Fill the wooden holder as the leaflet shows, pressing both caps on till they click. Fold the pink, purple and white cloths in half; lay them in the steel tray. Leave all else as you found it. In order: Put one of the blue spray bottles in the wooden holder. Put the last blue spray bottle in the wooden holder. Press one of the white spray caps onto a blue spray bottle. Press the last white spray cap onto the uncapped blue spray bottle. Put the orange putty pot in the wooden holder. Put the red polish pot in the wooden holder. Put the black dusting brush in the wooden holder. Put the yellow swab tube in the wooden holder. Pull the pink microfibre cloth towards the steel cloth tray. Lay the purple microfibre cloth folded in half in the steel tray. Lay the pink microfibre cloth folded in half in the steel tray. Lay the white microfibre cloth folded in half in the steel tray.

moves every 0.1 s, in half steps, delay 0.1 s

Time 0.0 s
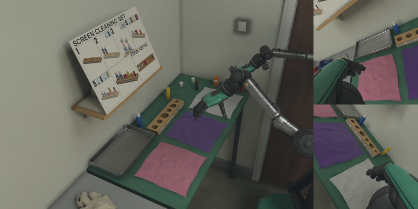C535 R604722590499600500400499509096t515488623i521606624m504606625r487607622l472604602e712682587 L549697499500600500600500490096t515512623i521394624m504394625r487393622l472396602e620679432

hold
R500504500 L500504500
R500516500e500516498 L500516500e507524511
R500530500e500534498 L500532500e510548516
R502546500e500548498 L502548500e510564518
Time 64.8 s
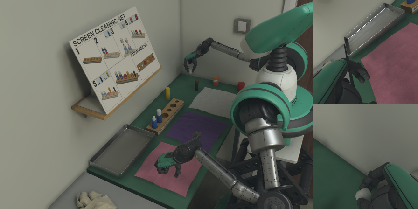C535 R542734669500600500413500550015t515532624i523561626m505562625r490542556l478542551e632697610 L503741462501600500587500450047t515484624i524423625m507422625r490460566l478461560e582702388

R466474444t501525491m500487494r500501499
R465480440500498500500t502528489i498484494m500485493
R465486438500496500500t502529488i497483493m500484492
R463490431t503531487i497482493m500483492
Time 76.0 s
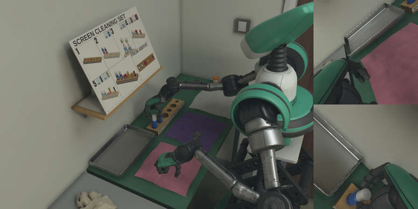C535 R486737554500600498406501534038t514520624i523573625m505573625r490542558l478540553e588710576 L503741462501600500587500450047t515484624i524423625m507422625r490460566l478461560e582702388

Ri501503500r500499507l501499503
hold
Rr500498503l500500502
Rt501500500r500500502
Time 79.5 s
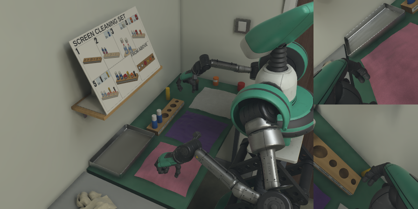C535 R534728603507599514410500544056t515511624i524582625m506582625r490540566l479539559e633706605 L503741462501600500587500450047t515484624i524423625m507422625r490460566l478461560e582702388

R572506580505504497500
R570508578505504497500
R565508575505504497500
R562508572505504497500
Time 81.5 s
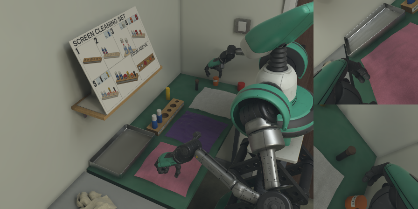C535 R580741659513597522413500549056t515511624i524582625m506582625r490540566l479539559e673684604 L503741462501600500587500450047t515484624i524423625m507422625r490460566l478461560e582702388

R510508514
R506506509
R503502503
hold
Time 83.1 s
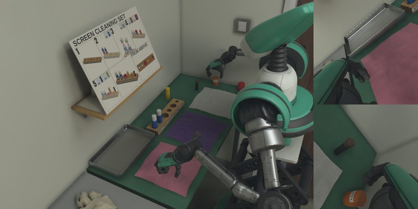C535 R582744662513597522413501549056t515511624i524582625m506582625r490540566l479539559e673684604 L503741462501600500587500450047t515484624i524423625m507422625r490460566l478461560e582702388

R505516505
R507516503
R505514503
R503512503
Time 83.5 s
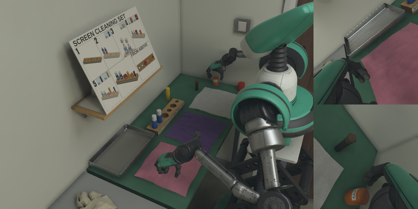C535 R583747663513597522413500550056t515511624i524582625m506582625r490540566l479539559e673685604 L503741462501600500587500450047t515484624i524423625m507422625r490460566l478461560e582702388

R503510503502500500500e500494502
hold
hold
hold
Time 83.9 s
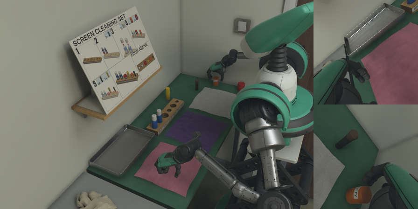C535 R584750663513597523413500550056t515511624i524582625m506582625r490540566l479539559e673684604 L503741462501600500587500450047t515484624i524423625m507422625r490460566l478461560e582702388

Rt500507500i500495500m500495500
hold
Ri500495500m500495500
Rt500504500i500495500m500495500
Rt500503500i500495500m500495500
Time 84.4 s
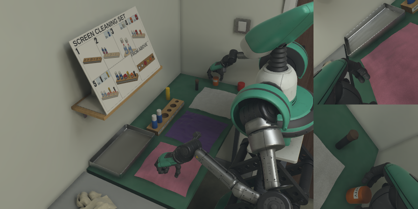C535 R584749663513596523413499550046t515517624i524578625m506578625r490540566l479539559e673684604 L503741462501600500587500450047t515484624i524423625m507422625r490460566l478461560e582702388

Rt500503500i500495500m500495500
Rt500504500i500495500m500495500
Rt500504500i500495500m500495500
Rt500504500i500495500m500495500
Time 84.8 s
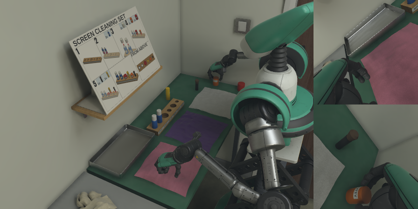C535 R584749663513596523413499550036t515521624i524572625m506572625r490540566l479539559e673684604 L503741462501600500587500450047t515484624i524423625m507422625r490460566l478461560e582702388

Rt500504500i500495500m501500500
Rt500499500i500495500
Rt500504499i500498499m500497499
Rt501512497i499495498m500493498r500500498l500500498
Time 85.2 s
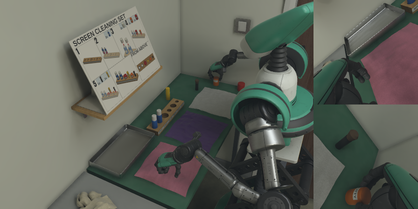C535 R584749663513596523413499550032t515521625i524566626m507570625r490540566l479539559e673684604 L503741462501600500587500450047t515484624i524423625m507422625r490460566l478461560e582702388

Rt501515497r500500497
Rt501515497i499494499m500493498l501500497
Rt501515497r500500497
Rm499492498r500500497l501500498
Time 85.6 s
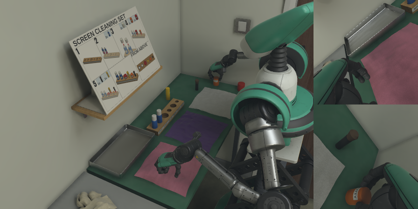C535 R584749663513596523413499550029t515524624i524566625m507569625r490540563l479539557e673684604 L503741462501600500587500450047t515484624i524423625m507422625r490460566l478461560e582702388

Ri499493498r500500497l500500498
Rr500500497l500500498
hold
Rr500501497l500501498
R500496500
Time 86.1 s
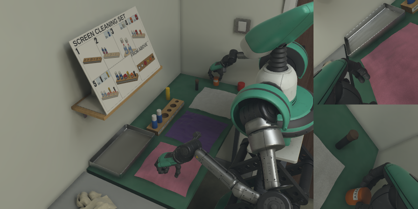C535 R584749663513596523413499550028t515524624i524566625m506568625r491540559l479539554e673684604 L503741462501600500587500450047t515484624i524423625m507422625r490460566l478461560e582702388

R500488498
R497480497r499501499l500501498
R497476495
R496474491
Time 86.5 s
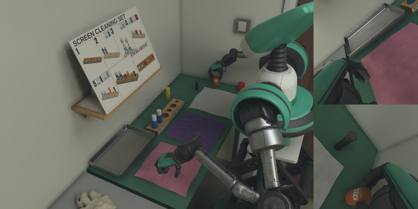C535 R584747663513596523413499550028t515524624i524566625m506568626r490541557l479541552e674684604 L503741462501600500587500450047t515484624i524423625m507422625r490460566l478461560e582702388

R495476489m500492497r500501499
R494478485
R489480480
R485482473
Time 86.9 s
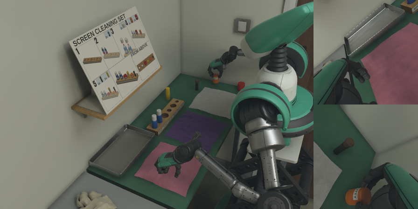C535 R583743661513596523413499550028t515524624i524566625m506568625r490542556l478541551e674684603 L503741462501600500587500450047t515484624i524423625m507422625r490460566l478461560e582702388

R481482463
R476484452
R470486443
R466488436e489486513
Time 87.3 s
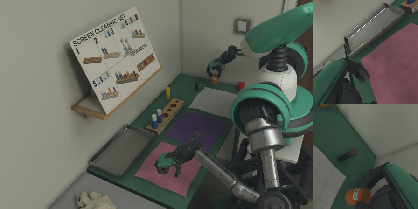C535 R578739652513596523413499550028t515524624i524566625m506568625r490542556l478541551e674685604 L503741462501600500587500450047t515484624i524423625m507422625r490460566l478461560e582702388

R464490433t500516496r500501499l500501500
R462496433498500500500t500518495i499493498m500491497
R459496438498500500500t501520494i499492497m500490496
R460500442t501521494i498491497m500489496e467482524
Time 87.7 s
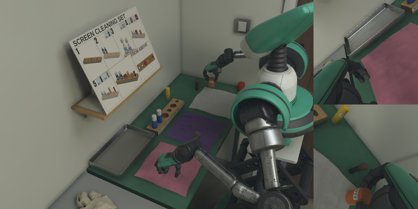C535 R572737640513596523413499550028t515524624i524566625m506568625r490543556l478542551e671681606 L503741462500600500587500450047t515484624i524423625m507422625r490460566l478461560e582702388

R457500449e463528511
R451500450
R443500450
R437500449
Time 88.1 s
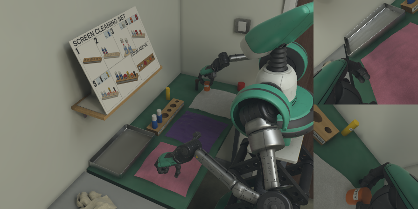C535 R561737628513597523414500550028t515524624i523566625m506568625r490543556l478542551e661690609 L503741462500600500587500450047t515484624i524423625m507422625r490460566l478461560e582702388

R433500450
R433500452
R434498454
R437500457
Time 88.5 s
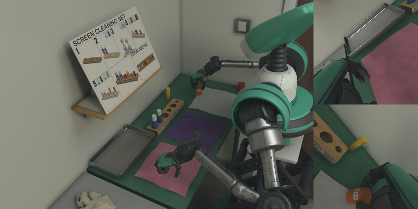C535 R548737618513597523413500550028t515524624i523566625m506568625r490543556l478542551e645704605 L503741462500600500587500450047t515484624i524423625m507422625r490460566l478461560e582702388

R435500460
R434502464
R435500468
R438502472
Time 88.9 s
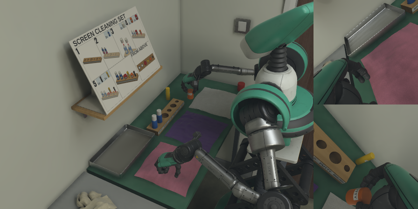C535 R534737610513597523413500550028t515524624i523566625m506568625r490543556l478542551e630710601 L503741462500600500587500450047t515484624i524423625m507422625r490460566l478461560e582702388

R441502475
R445502478
R452502480
R457502481
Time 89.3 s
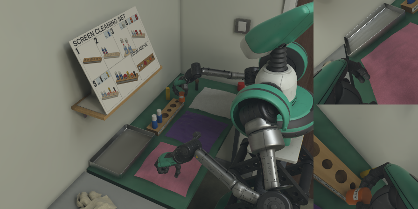C535 R522738604513597523413500550028t515524624i523566625m506568625r490543556l478542551e618712597 L503741462500600500587500450047t515484624i524423625m507422625r490460566l478461560e582702388

R463502484
R470502487
R477504489
R482504492500500500500
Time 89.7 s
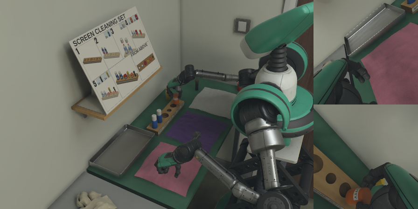C535 R515738601513597523413499550028t515524624i523566625m506568625r490543556l478542551e612712594 L503741462501600500587500450047t515484624i524423625m507422625r490460566l478461560e582702388

R484504493
R489504496
hold
R498500499
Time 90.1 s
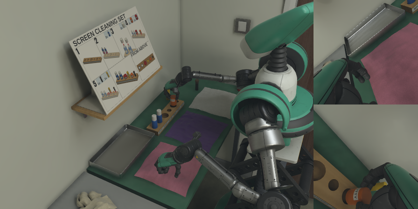C535 R512739600513597523413500550028t515524624i523566625m506568625r490543556l478542551e609712593 L503741462501600500587500450047t515484624i524423625m507422625r490460566l478461560e582702388

hold
hold
hold
R501502496502500500500
R501504494504500499500
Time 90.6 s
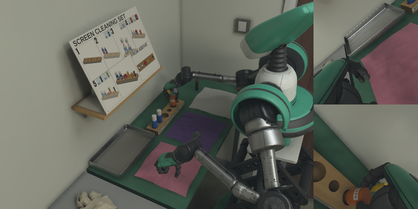C535 R512739600513597523413499550028t515524624i523566625m506568625r490543556l478542551e609713593 L503741462501600500587500450047t515484624i524423625m507422625r490460566l478461560e582702388

R499506494
R499506496502500500500
R500506498
R502506500
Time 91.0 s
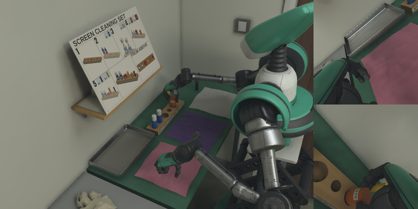C535 R512741599513596525413499550028t515524624i523566625m506568625r490543556l478542551e609713592 L503741462501600500587500450047t515484624i524423625m507422625r490460566l478461560e582702388

R500508502i499492498m500488495
R500510502
R500510500
R500510500
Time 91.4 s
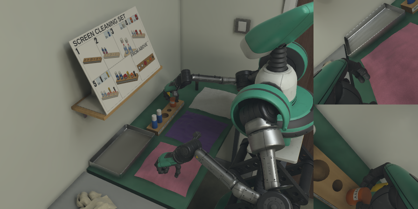C535 R512742599513596525413499550028t515524624i523566625m506568625r490543556l478542551e609713592 L503741462501600500587500450047t515484624i524423625m507422625r490460566l478461560e582702388

R500510500
R500510500
R502508500
R502508500
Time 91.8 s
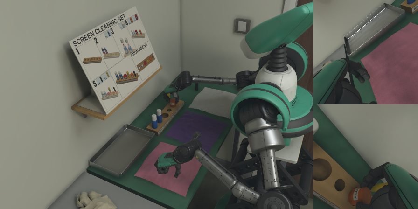C535 R512745599513596525413499550028t515524624i523566625m506568625r490543556l478542551e610714592 L503741462501600500587500450047t515484624i524423625m507422625r490460566l478461560e582702388

R500510500
R500510500
R500510500
R500508500
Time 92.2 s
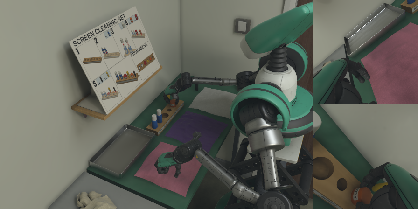C535 R512747599513596525413499550028t515524624i523566625m506568625r490543556l478542551e610714591 L503741462501600500587500450047t515484624i524423625m507422625r490460566l478461560e582702388

R500500500
hold
R500500500
hold
